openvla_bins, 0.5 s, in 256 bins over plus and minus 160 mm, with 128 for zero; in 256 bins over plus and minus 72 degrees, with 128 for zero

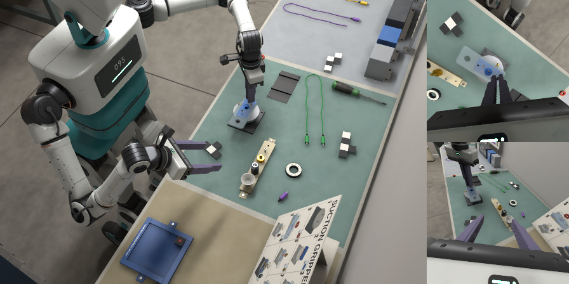R -14 42 1276, 70 1 71, 52 68 -52, 80. L 129 -156 1517, 6 58 82, -26 -78 57, 8. Base. Camera 1243, -6 -57 -82

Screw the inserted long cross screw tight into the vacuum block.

128 128 128 128 128 128 159 128 128 128 135 189 215 0 128 128 128
